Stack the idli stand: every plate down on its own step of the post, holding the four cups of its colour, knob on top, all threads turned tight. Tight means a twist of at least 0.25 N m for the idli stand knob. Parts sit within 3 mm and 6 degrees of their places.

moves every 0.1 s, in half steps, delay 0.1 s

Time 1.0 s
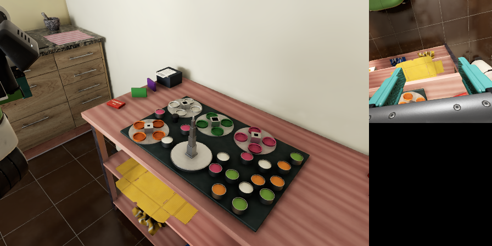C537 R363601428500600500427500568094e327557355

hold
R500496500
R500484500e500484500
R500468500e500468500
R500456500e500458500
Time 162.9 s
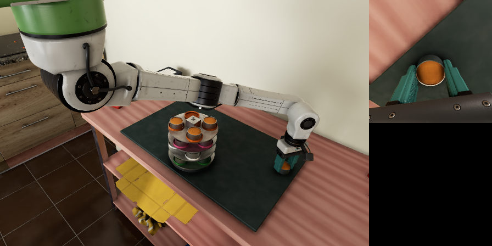C537 R596666411500600500405500467046e516588415

R473450515
R449440524500498500500e446480566
R427436535500496500500e429480577
R418436539499496502500e419482574
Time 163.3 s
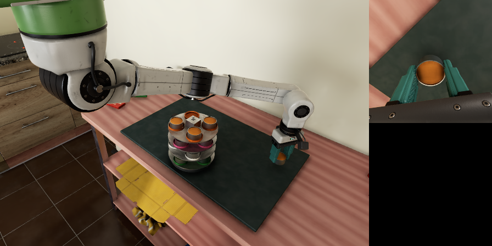C537 R589655415501600501406501467046e510585424

R412440542499494502500e416484567
R411442544499494502500e415484560
R411442544499494502500e415482553
R411444544499494502500e412482546
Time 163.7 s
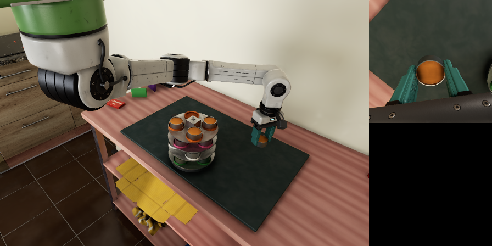C537 R571642424501600501407501463046e492581439

R411442544499494502500e413480540
R411444544499496502500e413478536
R409444543499496502500e412478530
R407446542500494500500e407476526
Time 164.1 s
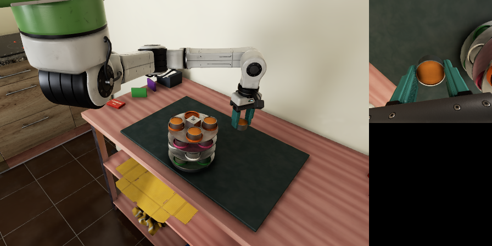C537 R552630433500600500408500460046e473577448

R406448536500494500500
R402452532499494502500
R399456523499494502500e404480507
R395466514e394464504
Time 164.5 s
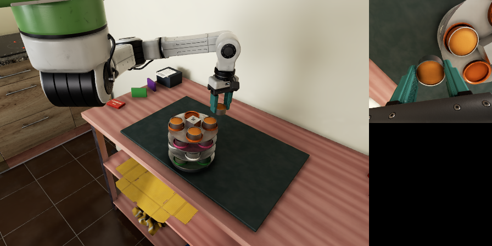C537 R531620441500600500410501456046e453573452

R397488499499496502500e398468497
R405508485499494502500
R435520484
R465524492500496500500
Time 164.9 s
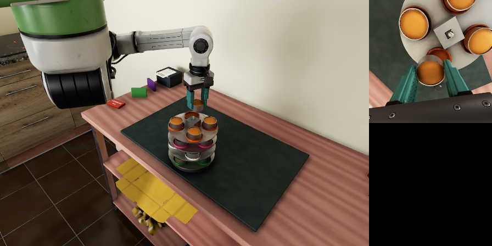C537 R513618440500600500412500453046e431569451

R489518499
hold
R501500498
hold
R500500500
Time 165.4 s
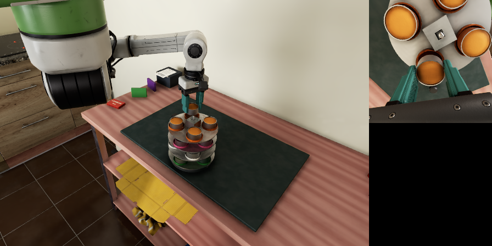C537 R508621440500600500413500451046e427571450

R500510500
R500520500497500501500
R500522500
R500518500500500500500
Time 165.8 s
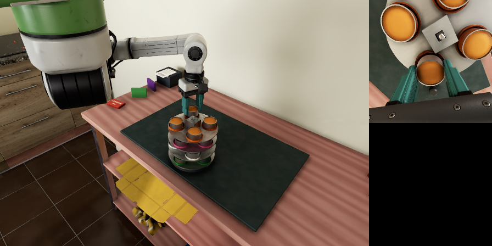C537 R508624439500600499413499451046e427573449

R500512500
R500508500500500500510
hold
hold
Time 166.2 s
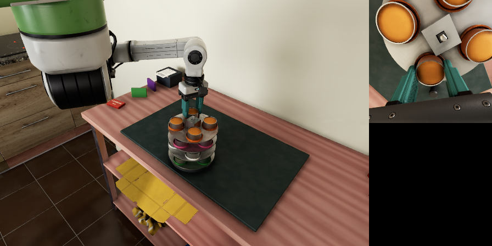C537 R508627440500600499413500451046e427575449

hold
hold
hold
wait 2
R498488503500500500490
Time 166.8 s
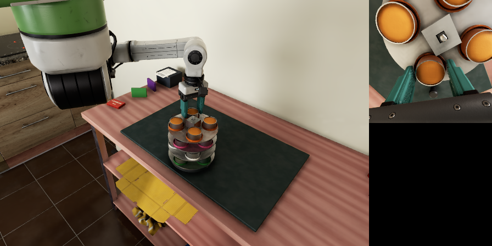C537 R508627439500600499413500451056e427575449

R497478510
R487480523500498500500
R475490536500496500500e471488495
R459510552500494500500e454494488
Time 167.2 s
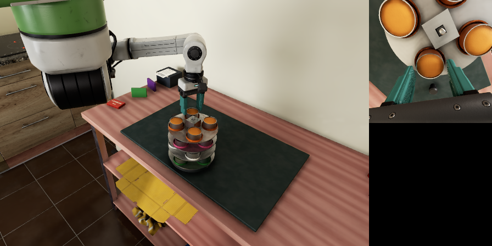C537 R507624442500600499413499451056e425573449

R447528564500494500500e448504482
R444542570500494500500e450514479
R446548571502492501500e453518478
R451554571503492499500e465518480
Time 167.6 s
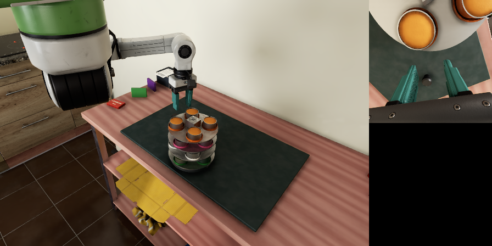C537 R497629455500600499415499447046e415574446

R460558571501492498500
R473562572500492500500
R486568570502492501500
R499568566502492501500
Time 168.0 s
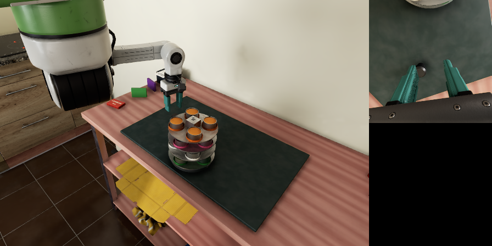C537 R488641470500600499419500442046e411579442

R509564558502492501500
R513548542
R511530525501496498500
R507512511
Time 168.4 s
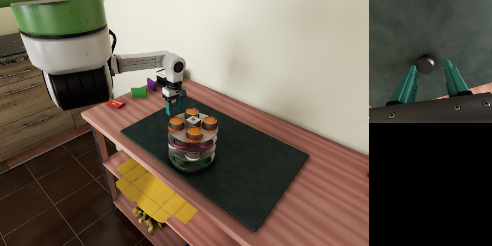C537 R489655482499600500421499438046e418585443

hold
R503498499502500501500
R500498500
R500502500e501494503
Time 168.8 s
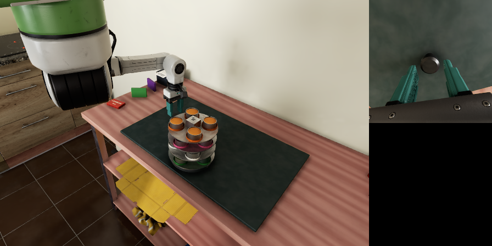C537 R490656484500600500422500437046e419586443

R500514500e502500501
R501526498
R501532498500502500500
R500530500500502500482
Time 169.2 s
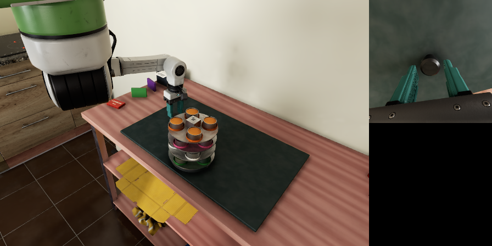C537 R490659484500600500422500437046e419586443

R500520500
R500508500
R500502500
hold
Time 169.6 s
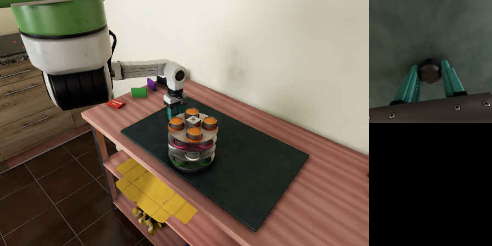C537 R490664484500600500422500438035e420589442

hold
hold
R500500500500500500490
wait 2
R501484498
R500464496
R499434481e481468505
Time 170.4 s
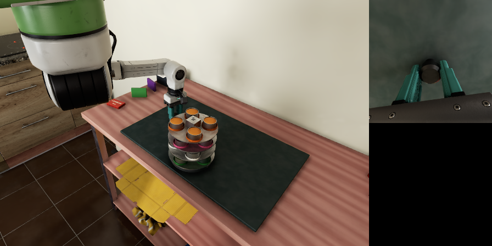C537 R490662484500600500422500438034e420588443

R499414465e472458505
R498406446e467458502
R497412432e467466497
R498416423e470466497
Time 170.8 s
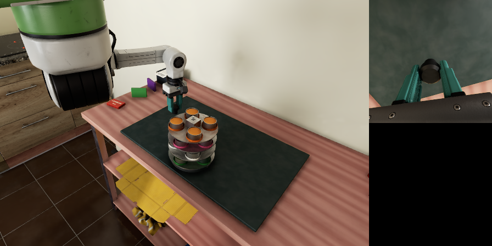C537 R490646477500600501422500438034e415581443

R500420419e478468499
R506422416e487470502
R513426413e499472506
R524430413498498499500e514474512
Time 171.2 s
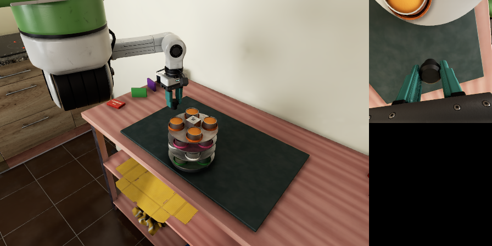C537 R490627458500600501422501438034e409574443

R534436411e533478519
R546442411e551464527
R556452414e566468530
R558462418e584488527
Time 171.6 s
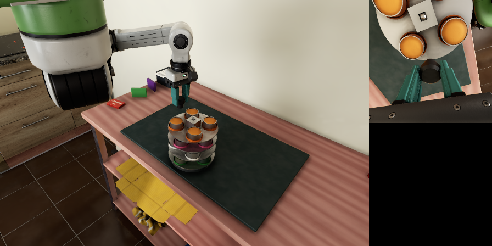C537 R498614439500600501422501437034e415568447

R557474424
R542494446
R524508470e533492507
R510510487e510488503
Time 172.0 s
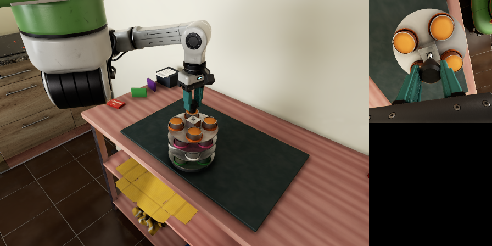C537 R509610425500600500422500437034e431566451

Re502492501
hold
hold
hold
hold
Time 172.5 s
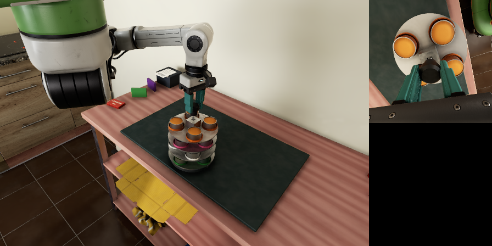C537 R509611424500600500422500437034e432565452

R500506500
R499510502501500503500
R499512502
R500512500
R501512498
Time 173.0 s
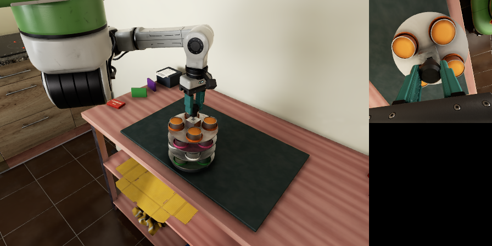C537 R509613425499600500422500437034e433565452

R500508500
hold
hold
hold
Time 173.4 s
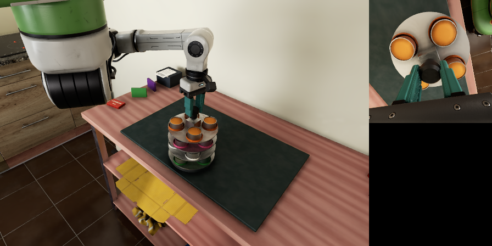C537 R509615425499600500422499437034e433567452

R500502500
R500504500
R500506500
R500506500
R500506500
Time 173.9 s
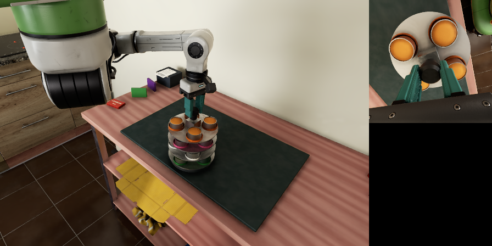C537 R509616425499600500422499437034e433567452

R500504500
hold
hold
R499500502498542499500
